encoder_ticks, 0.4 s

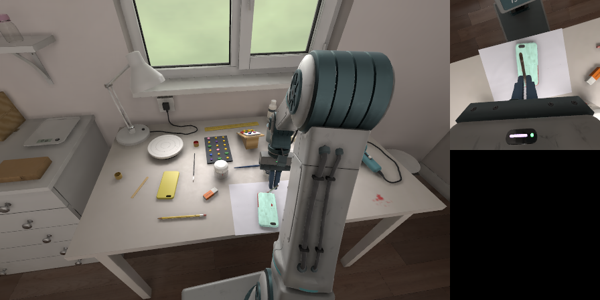R joints 17 18 -1 119 -1 59 -4, 399 -117 858, -27 8 -96, 25 97 1, 5. Torso joints 403. Base. Head -11 42. Camera 5 134 1421, 72 -14 -67, -20 -98 0
2246,2256,2033,3398,2042,2723,2005,5,403,0,0,2048,1920,2530

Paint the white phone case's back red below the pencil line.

2258,2283,2024,3360,2039,2763,1998,0,403,0,0,2048,1919,2530
